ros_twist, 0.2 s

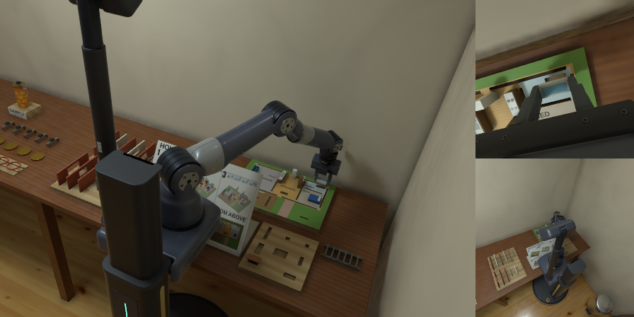R 654 -338 49, 20 1 -98, 1 -100 -1, 43. Base. Camera -732 -497 1062, 76 30 -57, 42 -90 8

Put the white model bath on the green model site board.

twist: {linear: {x: 0.011, y: 0.002, z: -0.038}, angular: {x: 0.00, y: 0.00, z: 0.00}}
gripper: {position: 0.033}
cmd_vel: {linear: {x: 0.000, y: 0.000}, angular: {z: 0.00}}
